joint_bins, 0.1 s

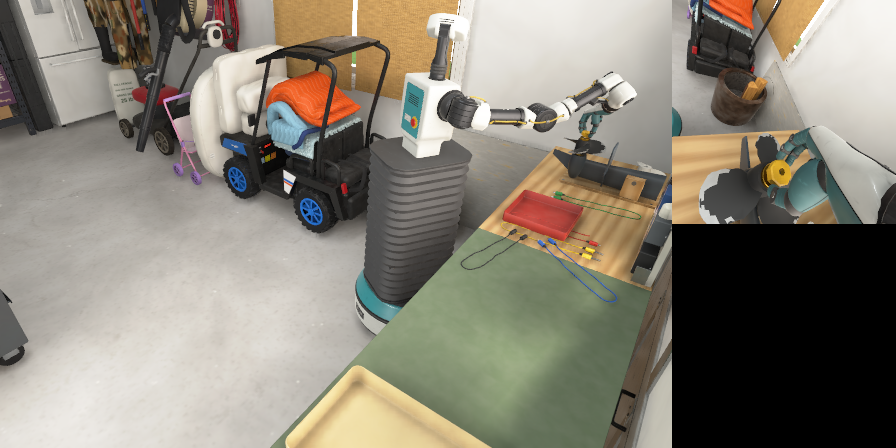R joints 81 10 41 42 -111 -69, 650 -224 1049, 1 0 -100, 20 98 0, 35, tips 17 21 124, 24 71 125, 6 71 125, -10 42 56, -22 41 51. Torso joints 310. Base. Camera -982 -1558 1784, 29 78 -55, 94 -34 0

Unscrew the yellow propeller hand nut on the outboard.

119 128 147 126 130 147 117 128 127 128 128 129 128 128 128 128 128 128 130 129 128 130 128 128 128 128
